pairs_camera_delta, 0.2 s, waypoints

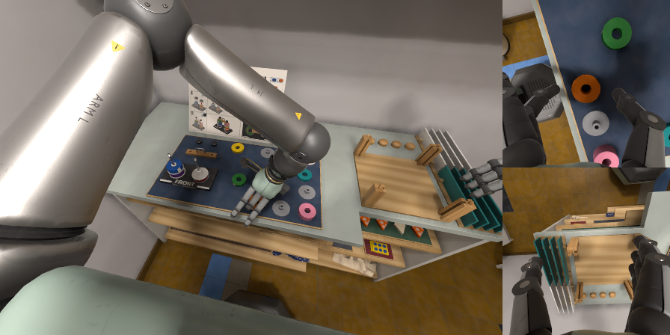R 576 49 421, 0 64 77, -98 -15 13, 126, tips 0 -75 145, 23 74 147, 0 74 147, -23 74 147. L 18 86 610, -29 46 84, 52 -66 55, 77, tips 0 48 145, 23 -103 129, 0 -46 147, -23 -101 131. Base. Head 12 50. Camera 596, 0 -64 -77

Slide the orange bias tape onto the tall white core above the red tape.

R: position x=-1 y=+0 z=+0 rotation rx=+0.1 ry=+0.0 rz=-0.1 | L: position x=+3 y=+1 z=-1 rotation rx=+0.0 ry=+0.4 rz=+0.0 grip=+1 thumb thumb_x=+0 thumb_y=+0 thumb_z=+0 index index_x=+0 index_y=+0 index_z=+0 middle middle_x=+0 middle_y=+0 middle_z=+0 ring ring_x=+0 ring_y=-2 ring_z=-2 | base forward=+0 left=+0 turn_left=+0.0 | head pan=-0.1 tilt=+0.0
